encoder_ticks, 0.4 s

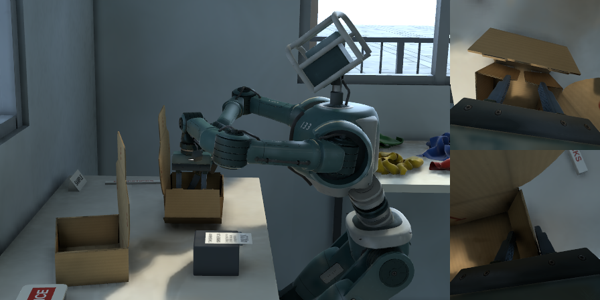R joints 101 41 -106 120 -113 83 -97, 462 -169 44, 42 -16 -89, -5 -99 15, 41. L joints 98 26 -91 98 -83 92 -18, 449 68 91, 1 0 -100, 100 1 1, 58. Torso joints 251. Base. Camera 336 2011 668, 1 -97 -22, -100 -1 1
3200,2517,841,3413,760,2995,940,41,3164,2344,1016,3160,1103,3090,1847,58,251,0,0,2048

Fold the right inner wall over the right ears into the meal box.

3198,2529,826,3413,747,3005,936,24,3158,2343,1011,3158,1101,3087,1845,58,251,0,0,2048
